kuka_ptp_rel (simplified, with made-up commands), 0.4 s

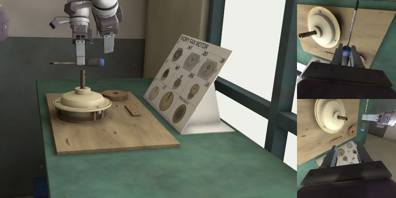R joints 10 -5 69 82 61 51 -63, 415 -96 1088, 15 66 -74, -15 75 64, 55. L joints 8 21 48 96 47 26 -57, 380 161 974, 0 -32 -95, 8 94 -32, 24. Torso joints 840. Base. Camera 199 -1208 1238, 29 92 -27, 96 -29 6

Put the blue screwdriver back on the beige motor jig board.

L: PTP_REL {A1 -0.64, A2 10.47, A3 -10.68, A4 6.46, A5 -6.45, A6 -8.11, A7 36.83}
L: GRIP(0.0)
